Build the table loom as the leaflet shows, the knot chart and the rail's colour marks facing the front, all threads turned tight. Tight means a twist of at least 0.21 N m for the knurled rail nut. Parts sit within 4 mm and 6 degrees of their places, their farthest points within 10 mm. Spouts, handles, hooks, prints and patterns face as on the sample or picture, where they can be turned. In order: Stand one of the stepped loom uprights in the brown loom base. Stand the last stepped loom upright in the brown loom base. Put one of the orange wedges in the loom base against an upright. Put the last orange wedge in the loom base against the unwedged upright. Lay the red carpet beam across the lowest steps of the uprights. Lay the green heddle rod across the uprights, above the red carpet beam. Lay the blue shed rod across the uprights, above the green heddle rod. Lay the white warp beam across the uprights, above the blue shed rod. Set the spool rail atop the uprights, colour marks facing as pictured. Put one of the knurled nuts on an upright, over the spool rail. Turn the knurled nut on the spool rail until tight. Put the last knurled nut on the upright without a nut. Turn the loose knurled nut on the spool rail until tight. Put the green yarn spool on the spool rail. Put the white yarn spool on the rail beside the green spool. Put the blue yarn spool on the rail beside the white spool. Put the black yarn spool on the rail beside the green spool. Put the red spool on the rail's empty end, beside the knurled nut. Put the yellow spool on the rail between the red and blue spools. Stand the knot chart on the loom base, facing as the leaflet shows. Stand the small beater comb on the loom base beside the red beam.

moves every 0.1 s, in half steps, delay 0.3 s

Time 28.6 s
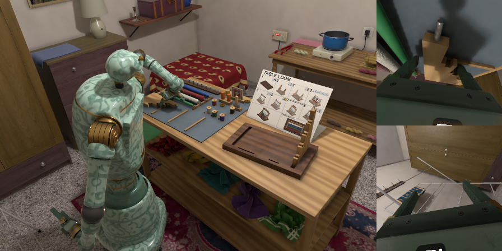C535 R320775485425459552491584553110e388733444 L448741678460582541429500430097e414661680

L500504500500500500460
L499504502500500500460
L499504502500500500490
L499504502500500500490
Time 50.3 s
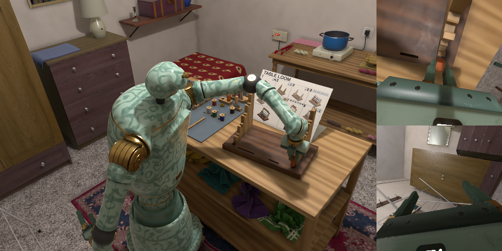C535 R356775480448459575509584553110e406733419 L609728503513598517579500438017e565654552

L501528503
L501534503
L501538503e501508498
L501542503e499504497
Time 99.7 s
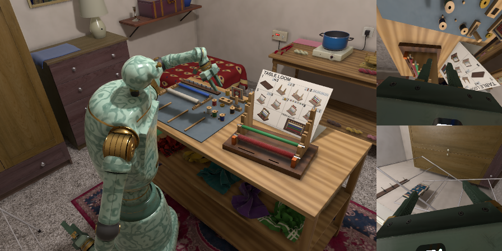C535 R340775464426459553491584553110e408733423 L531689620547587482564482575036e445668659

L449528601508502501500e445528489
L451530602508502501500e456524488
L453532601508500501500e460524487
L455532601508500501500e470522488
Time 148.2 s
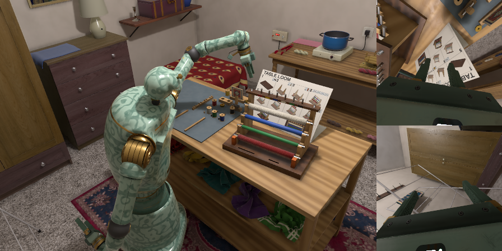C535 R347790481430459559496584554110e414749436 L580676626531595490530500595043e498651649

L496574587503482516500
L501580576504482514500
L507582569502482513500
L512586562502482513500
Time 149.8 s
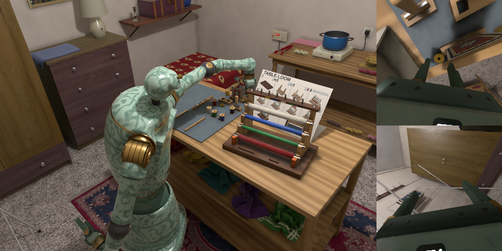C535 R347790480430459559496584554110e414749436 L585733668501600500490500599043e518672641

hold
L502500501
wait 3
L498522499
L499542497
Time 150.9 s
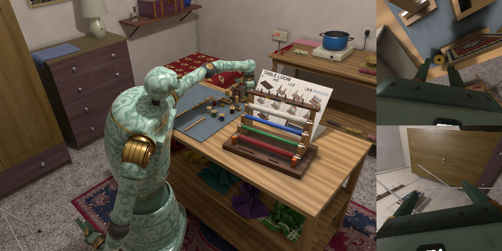C535 R347790480430459559496584554110e414749436 L586737668501600500490500599043e518674641

L500516500
hold
hold
hold
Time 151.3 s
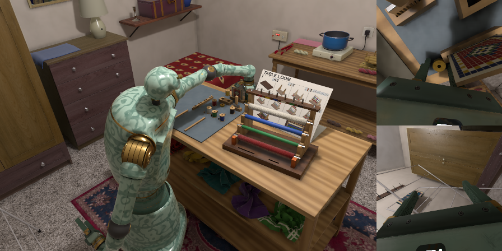C535 R347790480430459559496584554110e414749436 L586744668501600500490500599043e519678640

L500502500500500500460
L500502500500500500460
L500502500500500500465
hold
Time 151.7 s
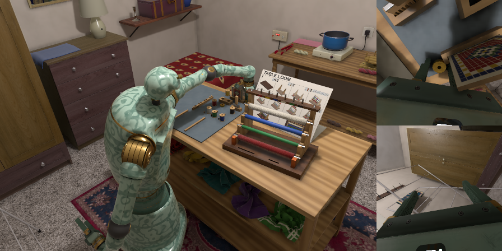C535 R347790480430459559496584554110e414749436 L586745668501600500490501599043e519678640

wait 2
L500482500
L500460500
L498438499
L497428497
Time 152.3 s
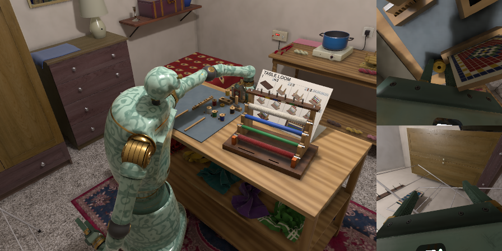C535 R347790480430459559496584554110e414749436 L586745667501600500490500599027e519678640

L492424493
L485424489499500502500
L478428485
L473434481
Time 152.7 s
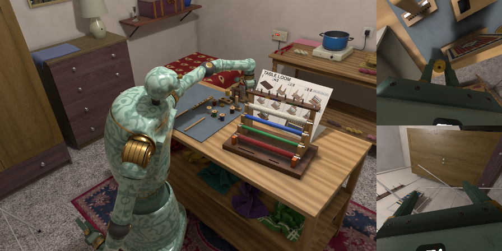C535 R347790480430459559496584554110e414749436 L585731667501600500490500599027e517672642

L464442474e451470530
L457446470
L450452465497500501500
L443456461
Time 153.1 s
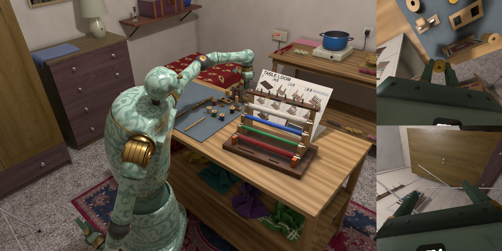C535 R347790480430459559496584554110e414749436 L580716664501600500490500599027e511663646

L437464455
L433468452
L435476454
L441484460
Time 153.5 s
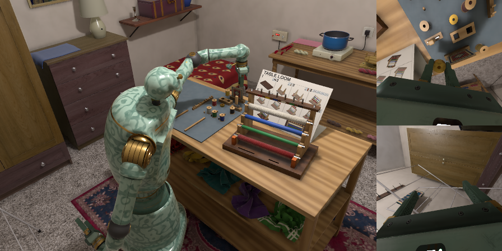C535 R347790480430459559496584554110e414749435 L570706657501600500490500599027e498661653

L457492472
L473496481
L487500489
hold
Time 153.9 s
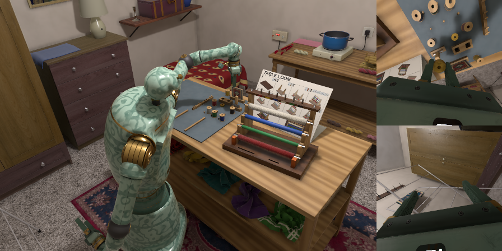C535 R347790480430459559496584554110e414749435 L557700649502600500489500599027e487666660

hold
hold
R499504497 L498498499
R499496497e497480484 L498488499e495466496
R498486499501500498500e494468486 L498476499e488434492
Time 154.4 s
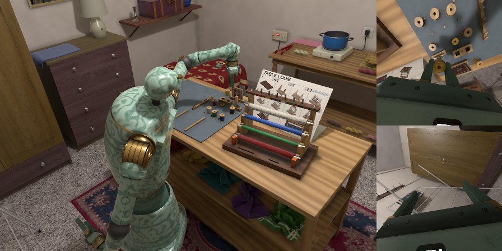C535 R347790480430459559496584554110e414749436 L554700647501600500489500599027e486668661

R498474499e492454485 L496462501e485408489
R498462499e493446477 L496454501499500497500e483398486
R500454500498500499500e493442470 L497450501e485396483
R500456500e493442475 L499450502e489402482
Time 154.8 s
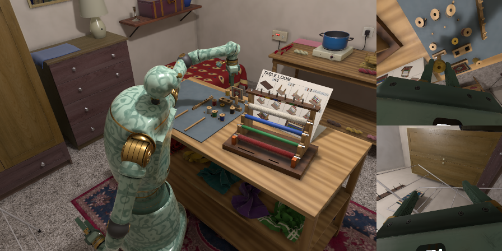C535 R348788480430459559496584554110e413747435 L554697647501600500489500599027e485663660

R498458499500500500500e491444481 L497452501e493412481
R498462499e492450487 L498460499e495424484
R499464497e492450487 L500462500e496430486
R499462497e492448485 L500460500e497430484
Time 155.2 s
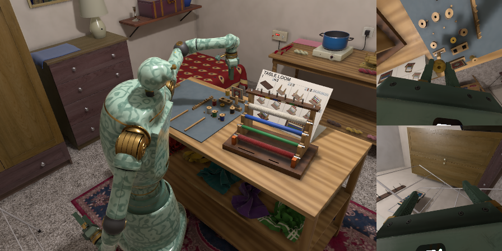C535 R348778480430460559497585553110e412736432 L554687647501600499489501599027e482643657

R498460499e491446482 L499458502e497430484
R500462500e492450487 L499460502e498436487
R500462500e493450489 L500460500e498438487
R498460499e493448487 L500458500e498436485
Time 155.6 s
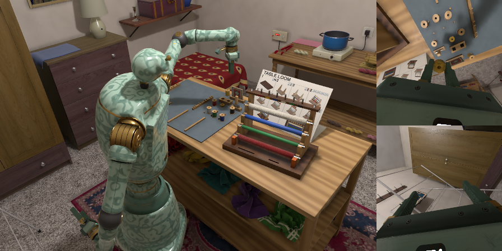C535 R347769480430460559497585553110e410727431 L554678647501600499489501599027e481629655

R498460499e492448487 L500458500e498436485
R498460499e492448487 L500460500e500440485
R498460499e492448487 L500460500502500501500e500442485
R498460499e492448487 L500460500e500442485
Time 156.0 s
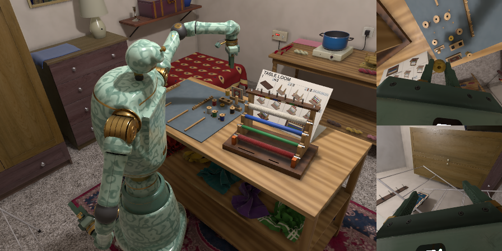C535 R348760480430460559497585553110e409717431 L554669648501600499489501599027e481617652

R499462497e493450489 L500462500e500444487
R498468499501500503500e494454498 L500470500e501448490
R498478499e495466503 L500480500e502458492
R498492499 L500494500e502474492
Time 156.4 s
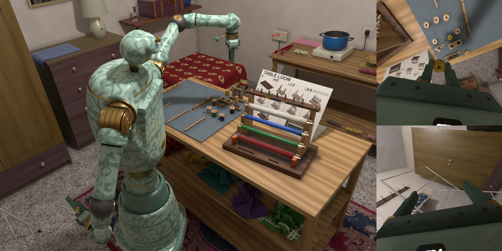C535 R347751480430460559497585553110e407708430 L554660647501600500490500599027e481605650

Le502488494
hold
L500498500
hold
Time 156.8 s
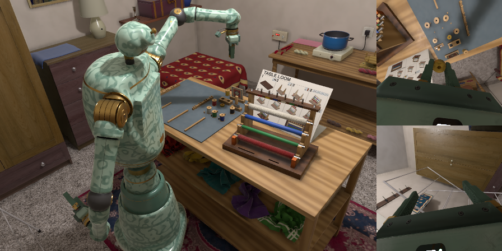C535 R347745480430459559496584554110e406702432 L554655647501600500490500599027e482598648

hold
B504498496
B511493490
B518488482
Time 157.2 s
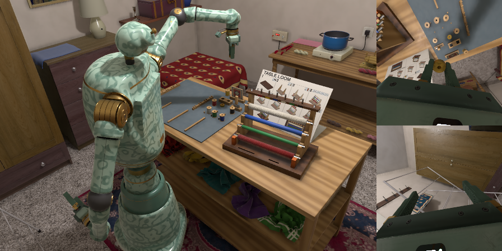C535 R347745480430459559496584554110e406702432 L554655647501600500490500599027e482598648

B524484476
B527482472
B528482472
B526483474
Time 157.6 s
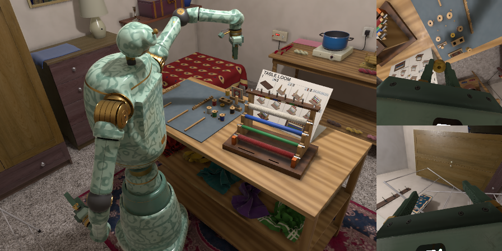C535 R349745479432459561497584554110e407702429 L560655641501600499492501600027e488598643

B521486479
B514491486
B507496493
B506497495
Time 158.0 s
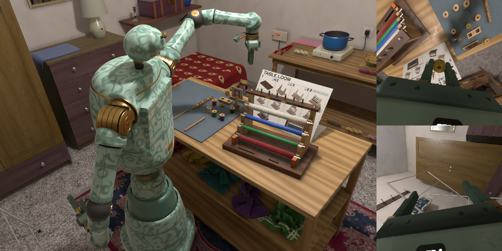C535 R355745475437459566501584554110e408702421 L578655619501600500500500600027e506598628

B511495491
B518492483
B525488477
B528486473
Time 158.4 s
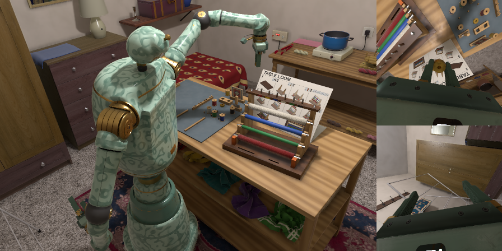C535 R356745474439459568503584554110e409702418 L584655611501600499503500600027e513598622

B529486473
B527487475
B523489479
B517492484
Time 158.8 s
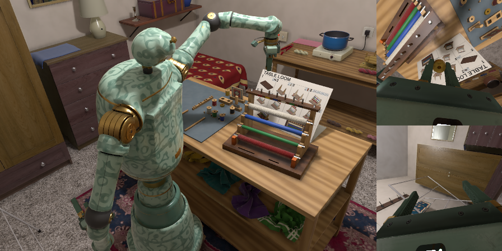C535 R362745471443459571506584553110e410702412 L597655594501600499509500600027e526598610

B509496492
hold
hold
hold
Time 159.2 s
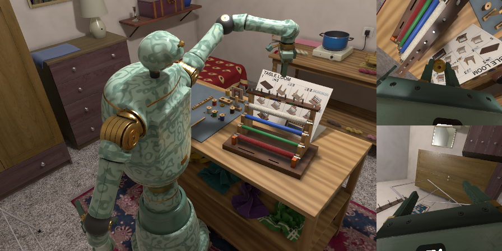C535 R367745468448459575510584553110e411702407 L610655576501600500516500599027e539598596

hold
L494494486497506489500
L487486475495512477500
L482480469493518470500
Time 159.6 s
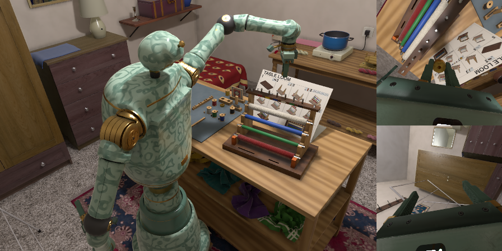C535 R366745468448459575510584553110e411702406 L610655576501600499516501599027e540598595

L483482467493518470500
L486482464491518470500
L484480464489518469500
L482478465487520469500
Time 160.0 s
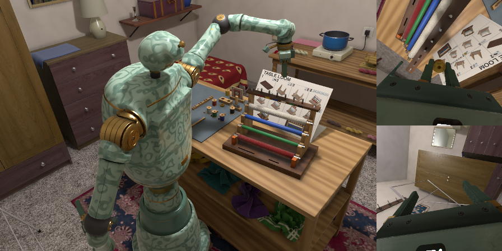C535 R367745468448459575510584553110e411702406 L608652572514599496523501597027e534599602

L482478465487520469500
L484478464486518470500
L484478464488516473500e480544525
L493482475494506486500e497524510
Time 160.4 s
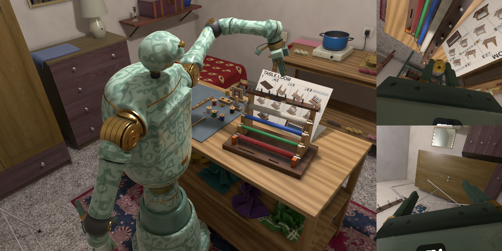C535 R367745468448459575510584553110e411702406 L604648565535593485536501593027e525607612

L510490488500494500500
L534504505503482509500
L552516514506474514500
L562522517507470519500
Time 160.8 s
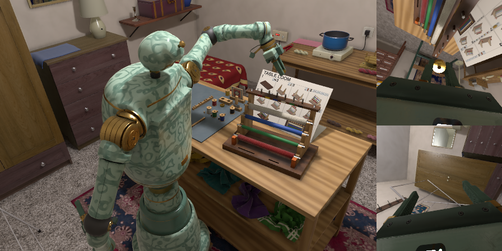C535 R367745468448459575510584553110e411702406 L602643558549584475545501589027e522617618

L563524512507468519500
L565526502507468519500
L564530495505468518500
L559532485502468520500
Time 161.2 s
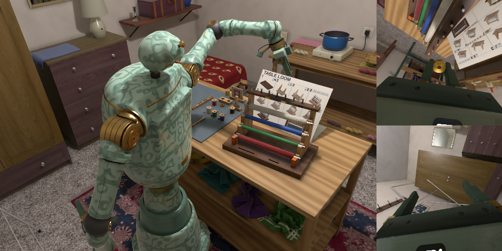C535 R367745468448459575510584553110e411702406 L611645560543589485531501595027e529606609

L555532478502466520500e567492408
L548534467500466519500e568514412
L542536461500468519500e566532418
L533538456498468520500e561542419
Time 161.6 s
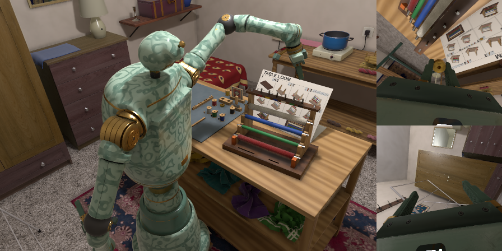C535 R367745468448459575510584553110e411702406 L624652558531595497508501600027e542596591

L528540450496468520500e553548418
L519544447496470518500e547556425
L511544451495470517500e541558429
L505542466496478513500e529550448
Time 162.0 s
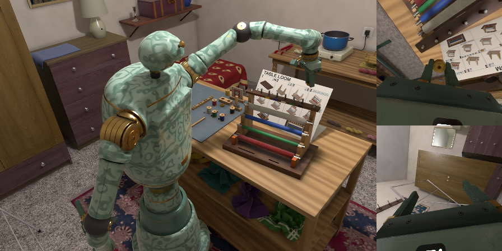C535 R367745468448459575510584553110e411702406 L633658551518598502488500599027e557603574

L502532480498486508500e511532472
L500520494
hold
hold
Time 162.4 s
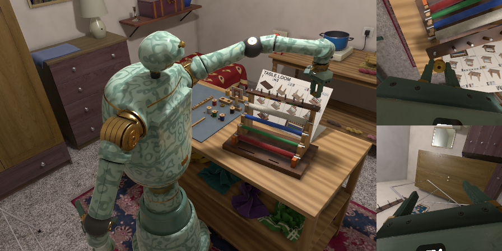C535 R367745468448459575510584553110e411702406 L636668540502600501465500594027e565615560

hold
L496512492
L496522486499502502500e502510501
L496524486499504502500
L497518491
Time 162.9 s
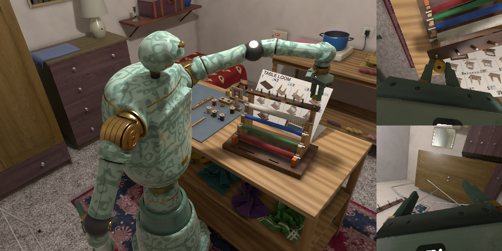C535 R367745468448459575510584553110e411702406 L636670539501600500462500593027e566617558

L497510495
hold
hold
L500508500
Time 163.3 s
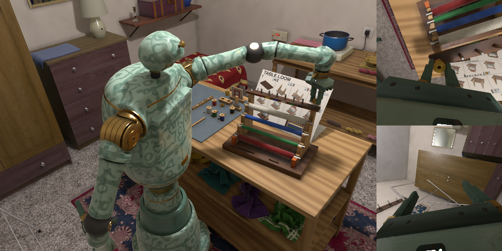C535 R367745468448459575510584553110e411702406 L636674536500600500464500593027e566620558

L500516500
L500520500
L498516499
L498510499
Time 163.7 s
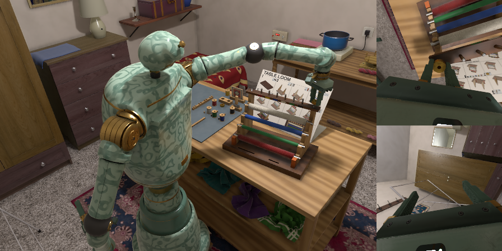C535 R367745468448459575510584553110e411702406 L636675536500600500464500593027e566620559

hold
hold
L498504499500540500500
L498504499500580500500
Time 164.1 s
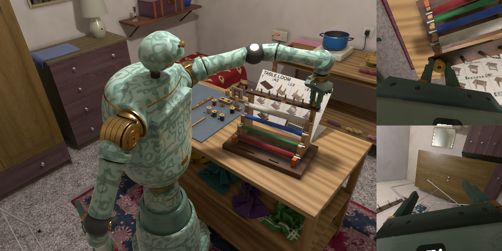C535 R367745468448459575510584553110e411702406 L636678536501600500464500593027e567621559

L498504499500604500500
L498504499500610500500
L498504499500612500500
L498504499500612500500
